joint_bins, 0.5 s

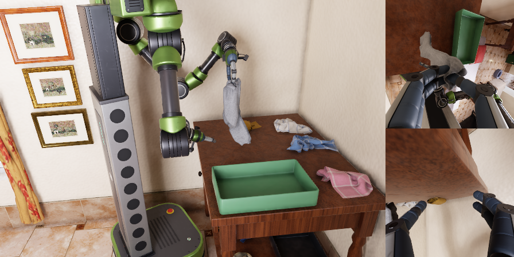R joints -69 -39 117 -66 -77 -17, 319 -64 824, 69 46 -56, -55 84 1, 89, tips 0 -54 146, 12 52 147, -12 53 147. L joints -28 30 109 74 -103 137, 433 -158 1137, -20 -45 -87, -35 -79 50, 0, tips 0 3 140, 12 -8 144, -12 -9 145. Torso joints 629. Base. Camera -327 -1252 1542, 39 81 -43, 89 -46 -5

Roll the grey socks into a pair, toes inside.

128 128 128 128 128 128 182 128 128 128 128 128 128 128 128 128 128 129 126 130 128 127 0 128 128 128 128 128 128 128 128 128 128 128 128 128
